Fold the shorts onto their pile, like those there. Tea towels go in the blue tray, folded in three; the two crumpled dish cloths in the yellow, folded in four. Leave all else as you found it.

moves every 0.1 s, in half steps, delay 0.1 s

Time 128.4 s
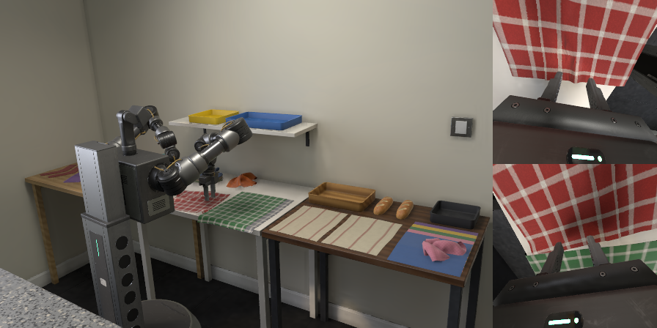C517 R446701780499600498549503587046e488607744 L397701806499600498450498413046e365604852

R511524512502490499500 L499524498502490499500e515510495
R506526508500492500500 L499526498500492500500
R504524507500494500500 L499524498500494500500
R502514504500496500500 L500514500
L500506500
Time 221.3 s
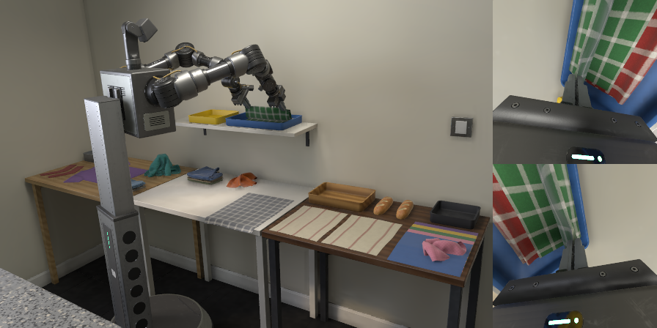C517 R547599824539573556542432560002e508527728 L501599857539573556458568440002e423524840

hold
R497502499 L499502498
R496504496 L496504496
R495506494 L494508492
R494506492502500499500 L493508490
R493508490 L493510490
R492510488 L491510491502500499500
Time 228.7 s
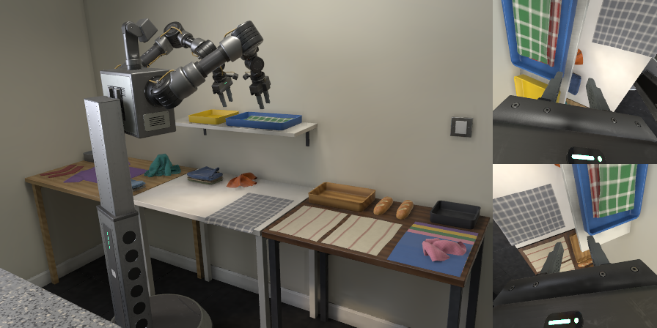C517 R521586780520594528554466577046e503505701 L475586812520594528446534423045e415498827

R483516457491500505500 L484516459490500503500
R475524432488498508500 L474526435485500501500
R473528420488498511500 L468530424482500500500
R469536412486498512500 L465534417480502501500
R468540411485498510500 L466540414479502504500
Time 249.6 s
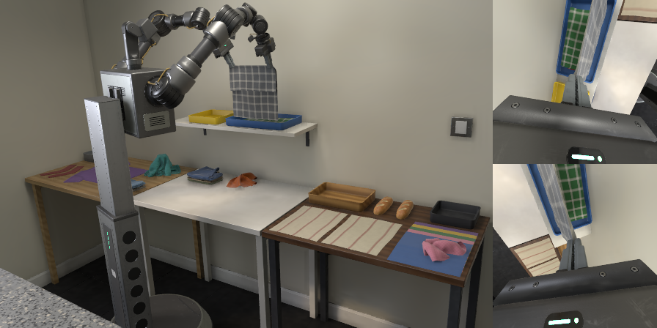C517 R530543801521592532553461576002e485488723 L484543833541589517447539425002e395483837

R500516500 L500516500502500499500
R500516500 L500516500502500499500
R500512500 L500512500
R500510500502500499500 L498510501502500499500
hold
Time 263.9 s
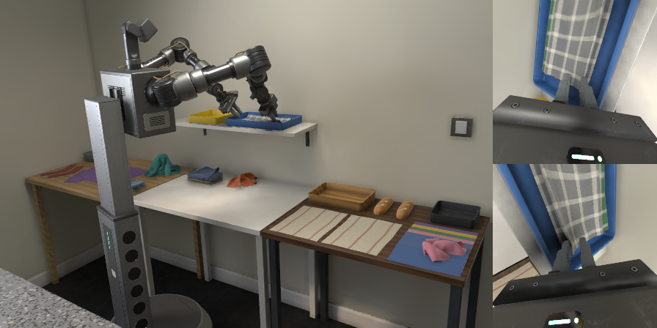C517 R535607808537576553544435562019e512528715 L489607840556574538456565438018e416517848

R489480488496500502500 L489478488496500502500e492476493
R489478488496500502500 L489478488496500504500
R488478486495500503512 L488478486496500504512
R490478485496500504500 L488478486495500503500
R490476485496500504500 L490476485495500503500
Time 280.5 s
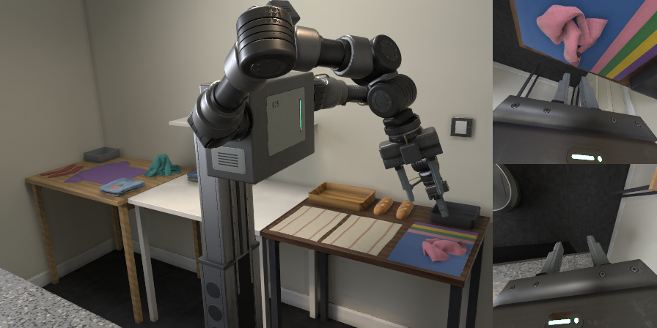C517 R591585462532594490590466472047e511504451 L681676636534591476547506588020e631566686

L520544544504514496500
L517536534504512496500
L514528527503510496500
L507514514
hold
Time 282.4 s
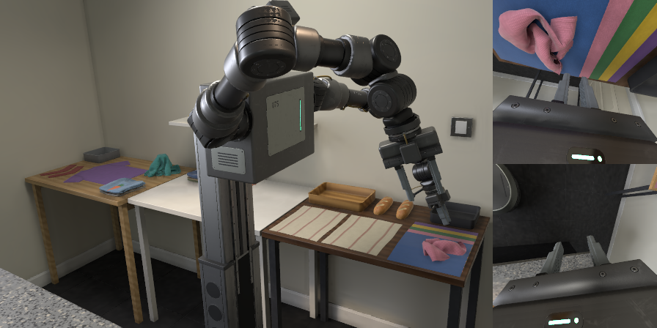C517 R590584462532594490590466472047e511504451 L687687643535590475558500582020e632572682

L515516450503502501500
L514518453
L515516459
L512518467
L511518477
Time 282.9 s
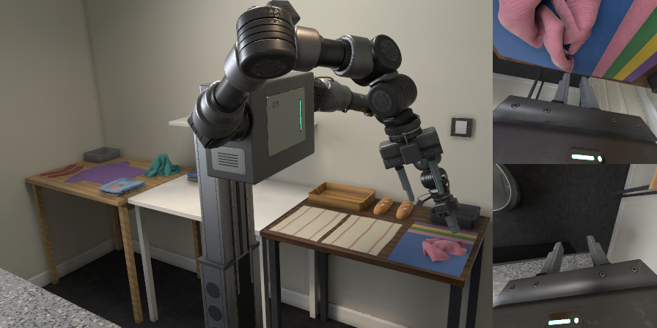C517 R591585462532594490590466472047e511504451 L691691632534591476558500581020e636577672

L508520485
L506522490
L504522491
L505520493
L504514496
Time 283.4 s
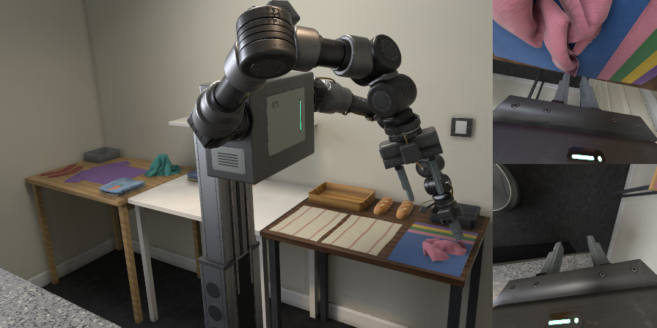C517 R591585462532594490590466472047e511504451 L693696629534591476558500581020e638582666

L502508499
L500502500
hold
hold
L501506497500500500497
L504512496
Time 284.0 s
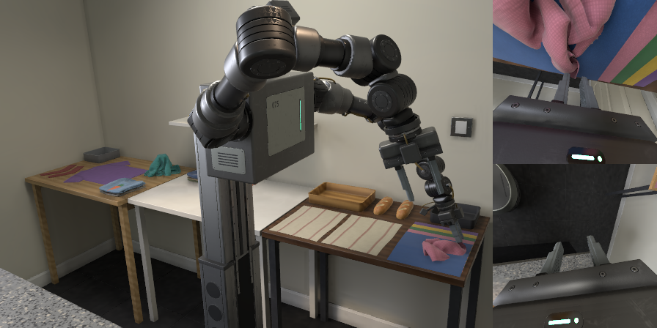C517 R590585462532594490590466472047e511504451 L693698628534591476558500581020e638584664

L508518494499500498500
L508522494
L508520494
L506516495
L504508498
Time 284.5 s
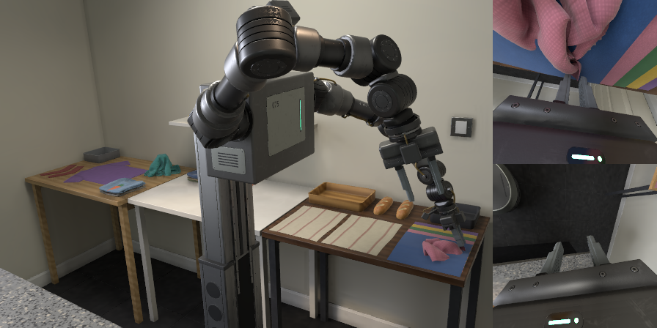C517 R591585462532594490590466472047e511504451 L695702627535591475558500581017e637588661

L502502499498500501500
hold
L500500500
hold
L500500500500500500483
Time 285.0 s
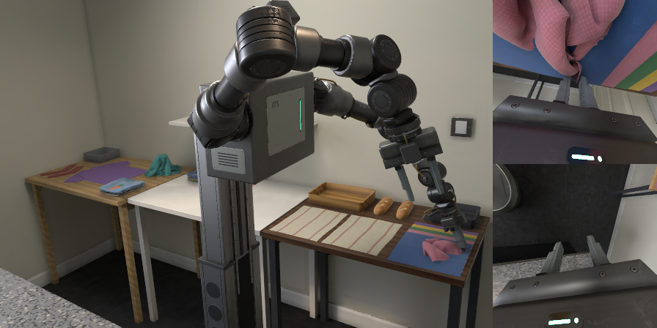C517 R590585462532594490590466472047e511504451 L696703627534591475558501581017e637589660

hold
hold
hold
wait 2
L496492500
L493482499
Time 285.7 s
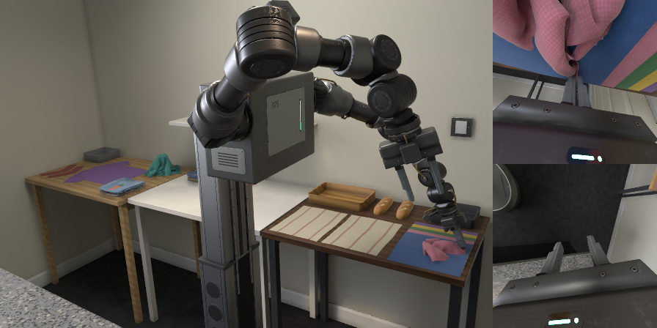C517 R591585462532594490590466472047e511504451 L696703627534591475558501581002e637590659

L490474498
L488468499
L486464498e505462522
L486458498
L482456496
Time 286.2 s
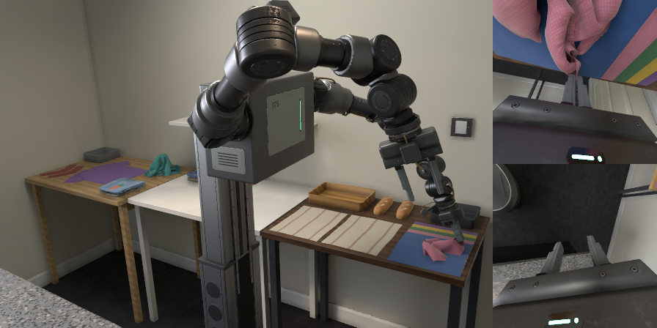C517 R591584462532594490590466472047e511504451 L693696626534590475558500581002e638583664

L481454498502500499500
L481454498
L481452498
L483450497
L480448497
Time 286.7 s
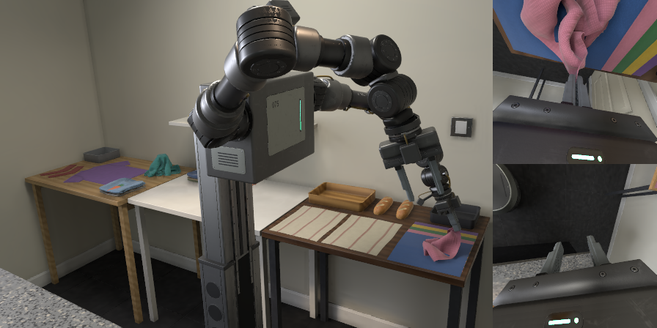C517 R591585462532594490590466472047e511504451 L688685626535590476558499581002e637574672

L479448497499498503500
L477444498
L477440498500496504500
L474436497
L474434497500496504500
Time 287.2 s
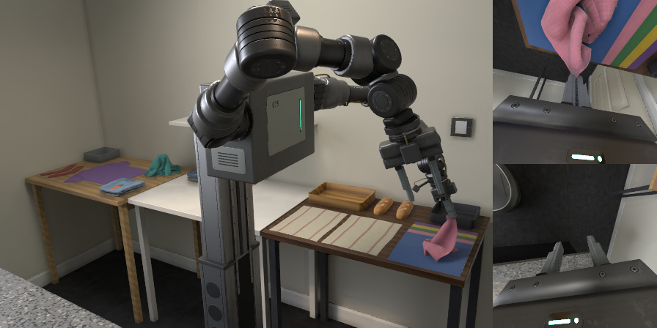C517 R591585462532594490590466472047e511504451 L683671625534591476557501582002e635566680

L474434497500496504500
L476434497500494504500
L479432497502494504500e489470519
L479432497502494504500e490470516
L481430498500494504500
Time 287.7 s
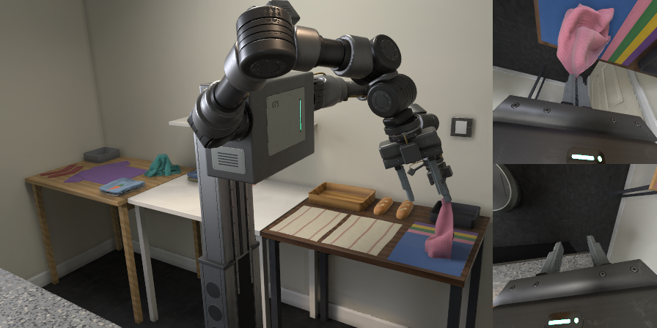C517 R591585462532594490590466472047e511504451 L677654625532592478553502585002e631559687

L483428497500494504500
L486424498500492504500
L487418496498492505500
L487414496498490505500
L487408497499488507500
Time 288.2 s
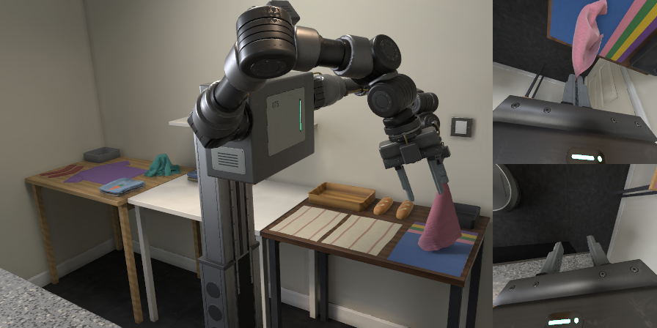C517 R591585462532594490590466472047e511504451 L673636624530593479548505588001e628553692

L487406497499486507500
L487406497499486507500
L487408497499486507500
L489412496498488505500e504464489
L491418496498488505500e504460489
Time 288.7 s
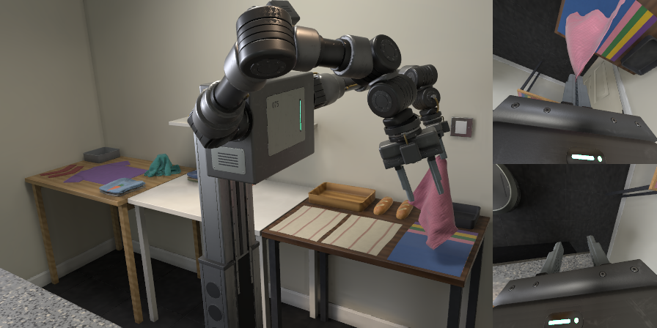C517 R590585462532594490590466472047e511504451 L670613624528594481537508592001e627547692

L492426497498490505500e503460487
L492436497500490504500e500456491
L492448497500492504500e496452493
L495460498500494504500e496460496
L497476499499496503500
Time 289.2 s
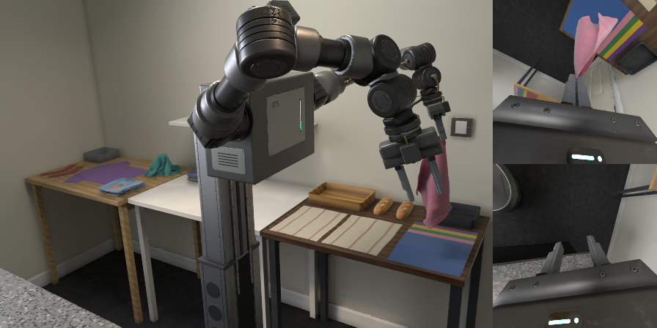C517 R591585462532594490590466472047e511504451 L668597623526595482530510595001e627537690

hold
hold
hold
hold
hold
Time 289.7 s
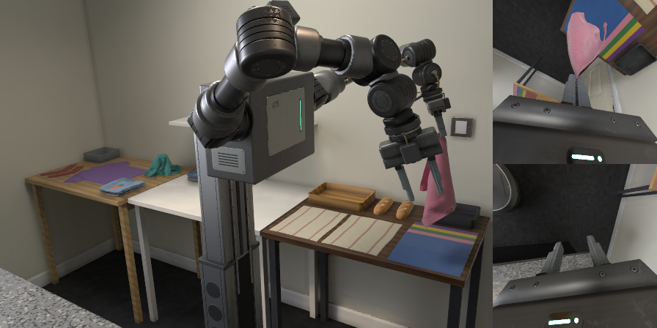C517 R591585462532594490590466472047e511504451 L668595623525595482528511595001e626534690

hold
L498500501
hold
hold
hold
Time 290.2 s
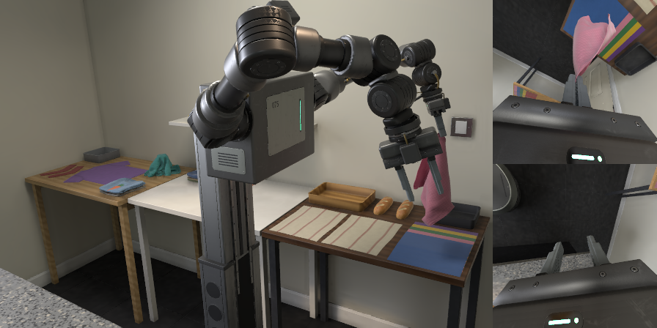C517 R590585462532594490590466472047e511504451 L668595623525595482528511595001e626534690

hold
hold
hold
hold
hold
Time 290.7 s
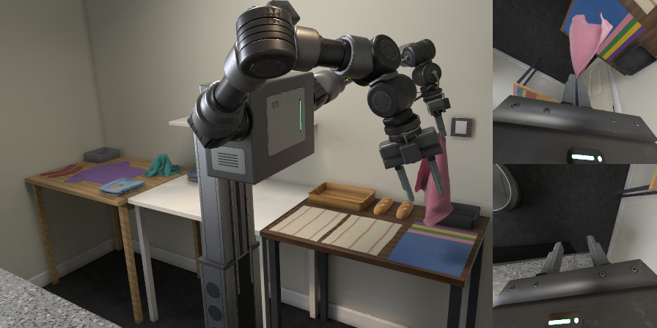C517 R590585462532594490590466472047e511504451 L668595623525595482528511595001e626534690

hold
hold
hold
hold
hold
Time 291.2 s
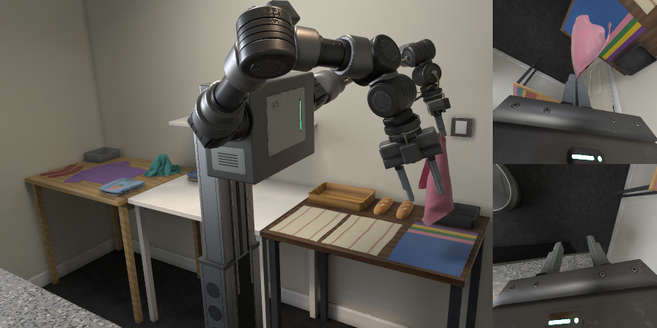C517 R591585462532594490590466472047e511504451 L668595623525595482528511595001e626534690

hold
hold
hold
hold
hold
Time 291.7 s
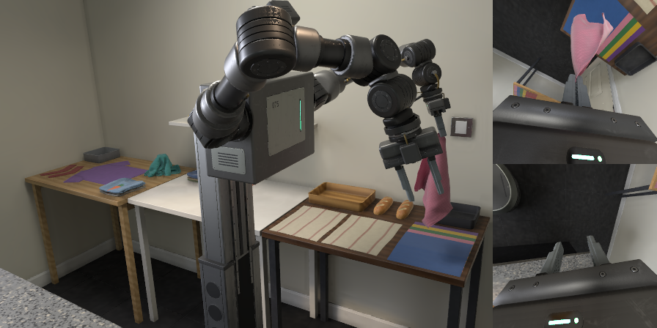C517 R591585462532594490590466472047e511504451 L668595623525595482528511595001e626534690

hold
hold
hold
hold
hold
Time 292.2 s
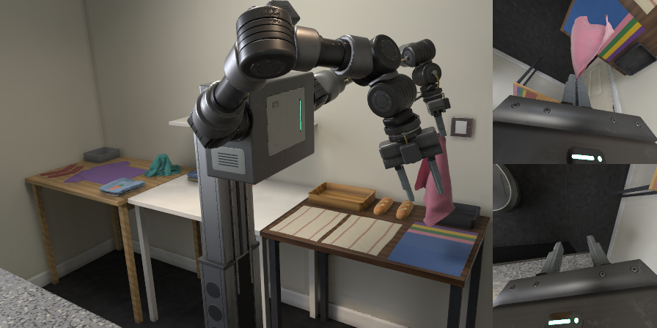C517 R591585462532594490590466472047e511504451 L668595623525595482528511595001e626534690

hold
hold
hold
hold
hold
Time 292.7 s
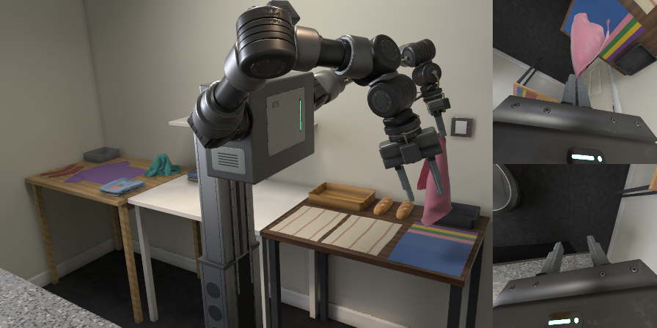C517 R591585462532594490590466472047e511504451 L668595623525595482528511595001e626534690

hold
hold
hold
hold
hold
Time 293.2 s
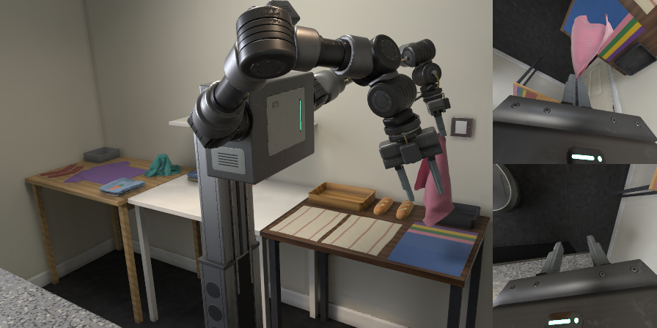C517 R591585462532594490590466472047e511504451 L668595623525595482528511595001e626534690

hold
hold
hold
hold
hold
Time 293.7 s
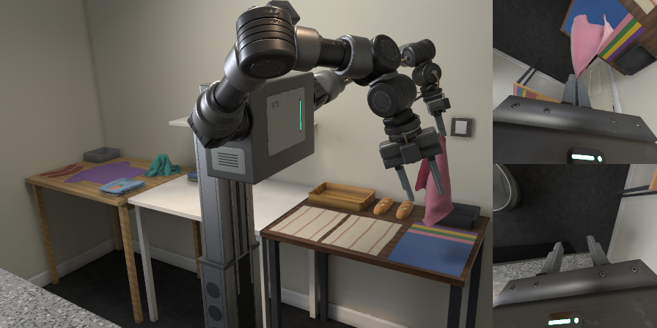C517 R591585462532594490590466472047e511504451 L668595623525595482528511595001e626534690

hold
hold
hold
hold
hold
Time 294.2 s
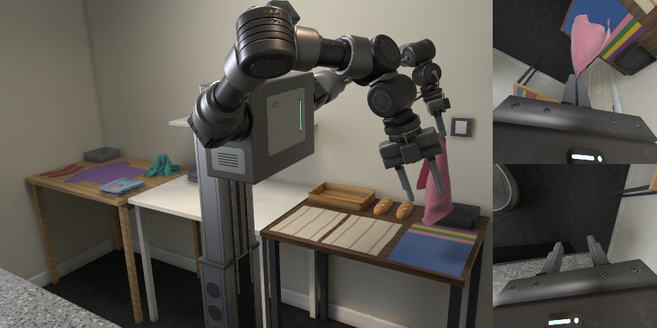C517 R591585462532594490590466472047e511504451 L668595623525595482528511595001e626534690

hold
hold
hold
hold
hold
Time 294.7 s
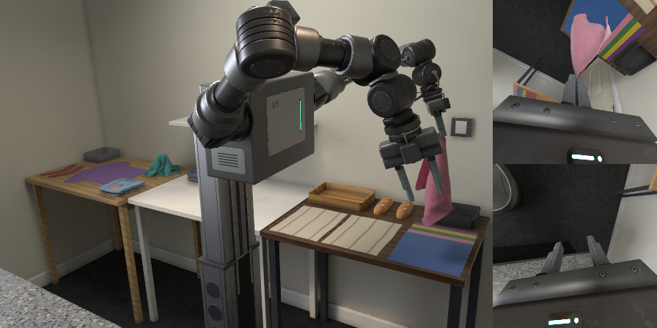C517 R591585462532594490590466472047e511504451 L668595623525595482528511595001e626534690

hold
hold
hold
hold
hold
L495498485
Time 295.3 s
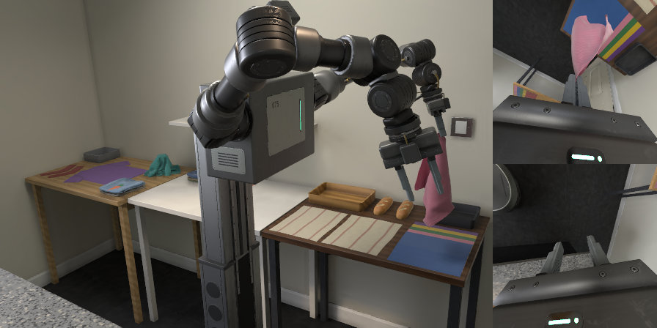C517 R591585462532594490590466472047e511504451 L668595623525595482528511595001e626534690

L486496469500502500500e507470479
L479494450
L476494440501504502500
L472494431499504503500
L469492426499504503500
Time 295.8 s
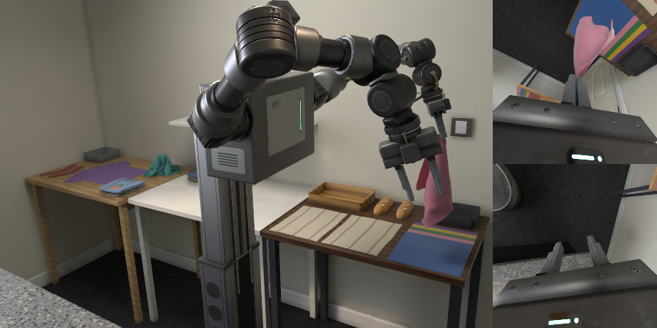C517 R590584462532594490590466472047e511504451 L664594614525595482530510595001e629528684

L466492419499504503500
L462492416499504503500e523458426
L462492412499504503500e521458422
L459492411499504503500e518460417
L456494413499506503500e517468418
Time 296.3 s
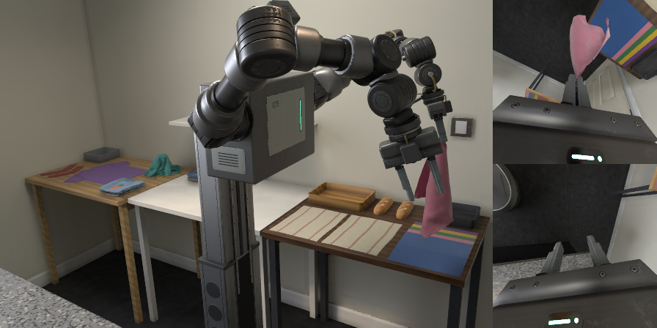C517 R591584462532594489590466472047e511504451 L656592593522596481533511594001e635519668

L455494415499506503500e513470419
L456496421e509474421
L456498426499504503500e506476423
L451498430
L449498430499504503500
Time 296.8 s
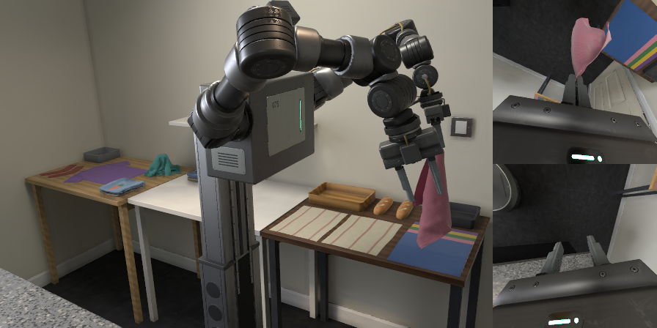C517 R591585462532594490590466472047e511504451 L645591573520596480537511592001e638512648

L444500430498504501500
L439500428500504500500
L437500429500504500500
L433498426500504500500e482478411
L432500427499504503500e478480412
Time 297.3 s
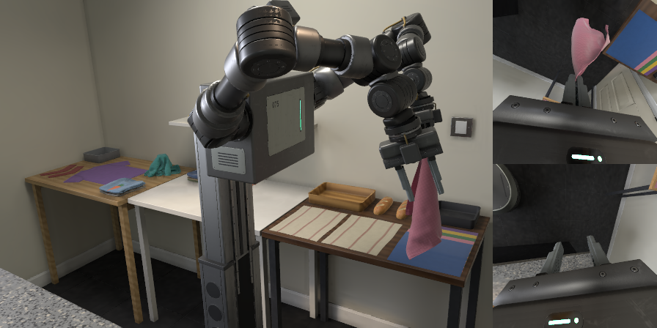C517 R591585462532594490590466472047e511504451 L630591556519596480539512591001e637507627

L431500430499504503500
L433500433498504501500
L436500436500504500500
L441500440500504500500
L444500443
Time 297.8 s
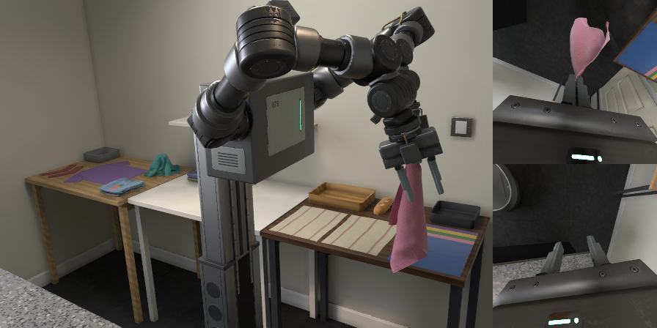C517 R590585462532594490590466472047e511504451 L614591539517596479542512590001e630504606

L451500451498504501500e469494444
L456498457e469492453
L465498466
L473498473
L484500486
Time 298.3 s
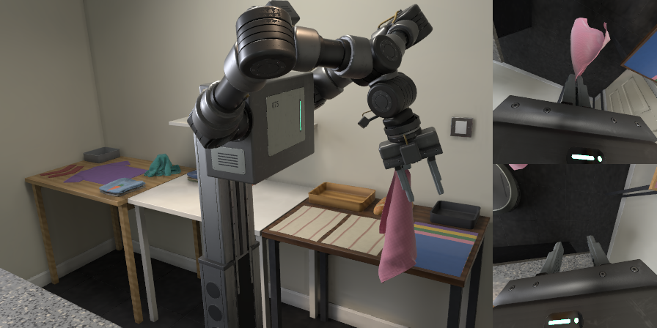C517 R590585462532594490590466472047e511504451 L603591528517596478544512589001e623502592

L496500496500502500500
L500500500
hold
hold
hold
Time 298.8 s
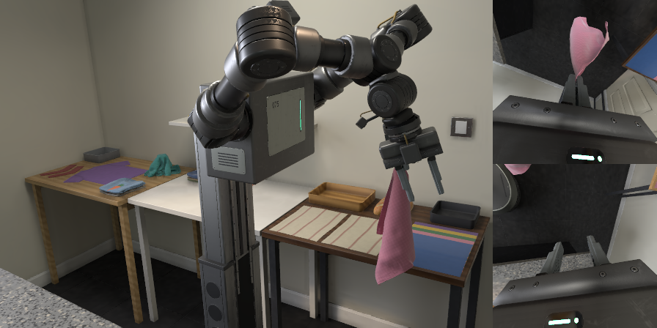C517 R591585462532594490590466472047e511504451 L602591527516596478545512589001e622502589

hold
B497500500
B492500499
B485500497
B478500495
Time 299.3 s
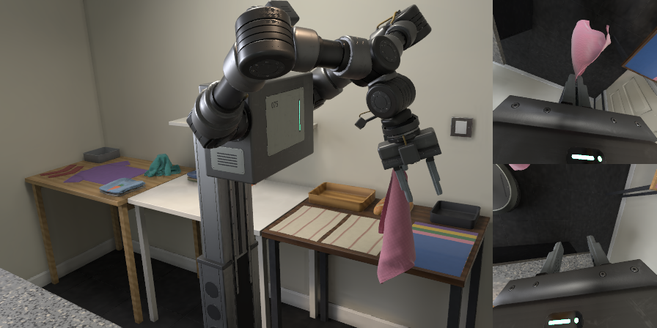C517 R589585463532594490590466471047e510504452 L601592527516596478545512589001e621502590

B470500494
B464500493
B459500492
B454501491
B449501491
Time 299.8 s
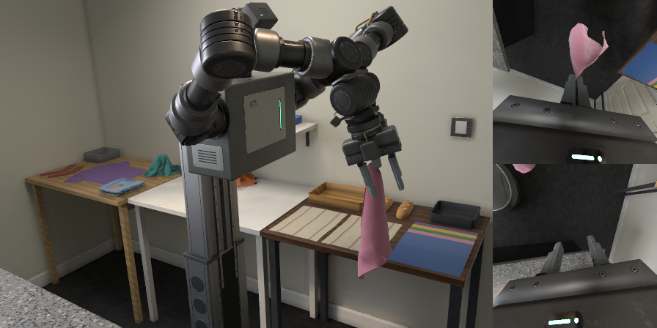C517 R571585472532594489589466470047e494504461 L584591536516596478547512588001e607502597

B444501492
B439500492
B436501490
B433501488
B431501488
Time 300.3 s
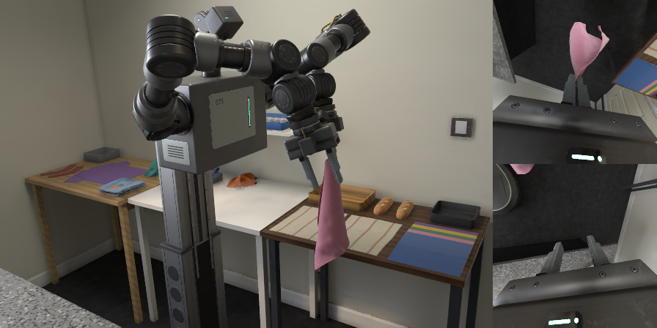C517 R541585488531594488588466466047e465504480 L556591552515596477550512586001e583502612

B428501489
B426501488
B426501489
B425501489
B426501488
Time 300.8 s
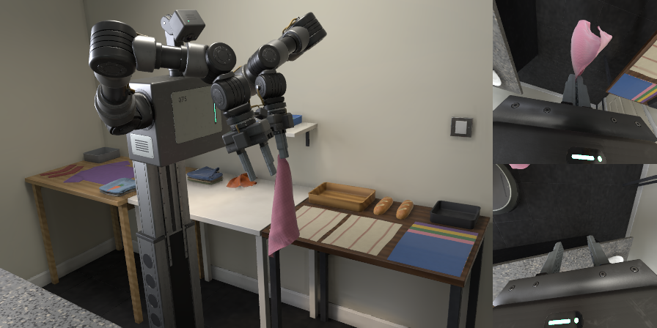C517 R505585509531594486586466462047e429504504 L523591572514596477554512583001e553502631

B427501488
B429501488
B432501489
B435501490
B438500491
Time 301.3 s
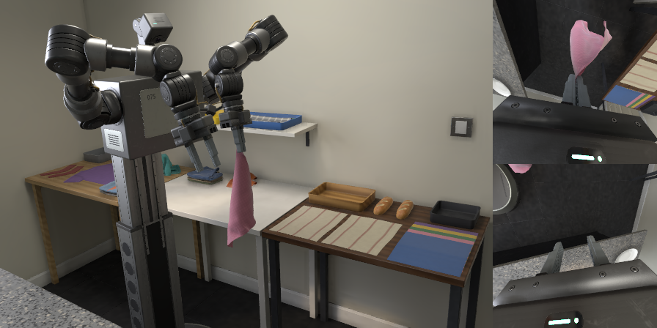C517 R471584532530594485584466458047e394504530 L492591594513596476557512581001e524502651

B442500491
B446500491
B451501490
B457500492
B463500494
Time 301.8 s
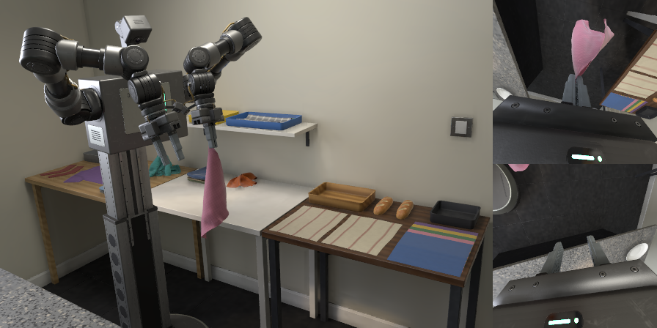C517 R445584551530594484583466456047e368504552 L468591612512596475560512579001e501502668

B469500496
B476500495
B483500497
B489500498
hold
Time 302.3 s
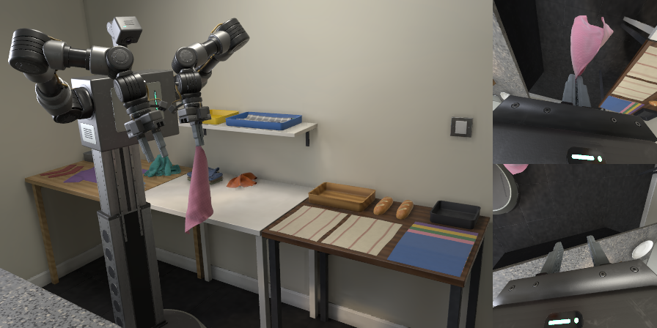C517 R434584560530594483582466455047e355504563 L458591621512596475561512578001e490502677

hold
hold
hold
hold
hold
